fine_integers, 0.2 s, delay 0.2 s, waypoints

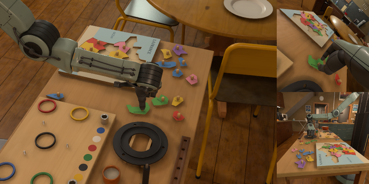R 676 27 51, 0 0 -100, 4 100 0, 9, tips 19 36 148, 21 76 150, 8 53 89, -14 48 80. Base. Camera 690 -954 1019, -2 73 -68, 100 7 4
67594,2716,5144,-591,-31376,-7,902,1898,3643,14820,2062,7606,15041,833,5303,8930,-1374,4849,7955,0,0,0

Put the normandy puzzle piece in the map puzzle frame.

67594,2716,4744,-378,-31383,10,868,1905,3631,14823,2048,7589,15035,830,5361,8864,-1373,4798,7875,2,0,0
